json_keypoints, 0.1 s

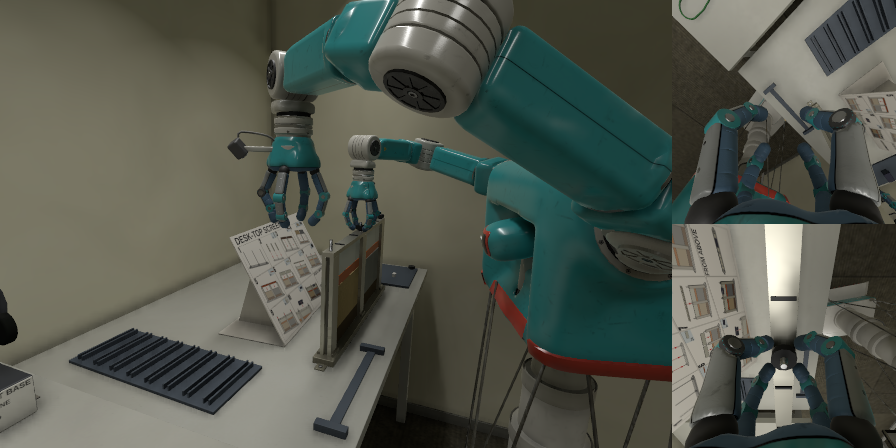R 431 -279 278, 0 0 -100, -57 82 0, 34, tips 0 -24 122, 24 0 122, 0 23 122, -23 0 122. L 499 152 372, 0 0 -100, 99 -11 0, 50, tips 0 32 123, 32 0 123, 0 -32 123, -32 0 123. Base. Camera 335 708 477, 16 -97 -19, -98 -17 3
{"right": {"points": [430.4, -278.5, 397.9, 446.2, -300.9, 278.0, 415.6, -256.4, 277.8], "thumb": [0.0, -24.1, 122.4], "index": [23.8, 0.0, 122.4], "middle": [0.0, 23.4, 122.4], "ring": [-23.2, 0.0, 122.1]}, "left": {"points": [499.5, 151.4, 492.2, 534.1, 147.7, 372.1, 464.1, 155.3, 372.4], "thumb": [0.0, 31.8, 123.3], "index": [32.1, 0.0, 122.7], "middle": [0.0, -32.0, 122.9], "ring": [-31.9, 0.0, 122.8]}, "base": [0.0, 0.0, 0.000]}

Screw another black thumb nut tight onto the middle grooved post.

{"right": {"points": [430.1, -278.6, 398.5, 455.8, -291.9, 278.5, 405.3, -265.1, 278.4], "thumb": [0.0, -24.7, 123.4], "index": [25.8, 0.0, 123.4], "middle": [0.0, 25.6, 123.4], "ring": [-25.3, 0.0, 123.0]}, "left": {"points": [499.6, 151.7, 492.5, 534.0, 148.0, 372.4, 464.4, 155.6, 372.7], "thumb": [0.0, 31.4, 123.2], "index": [32.1, 0.0, 122.6], "middle": [0.0, -32.1, 122.8], "ring": [-31.6, 0.0, 122.8]}}
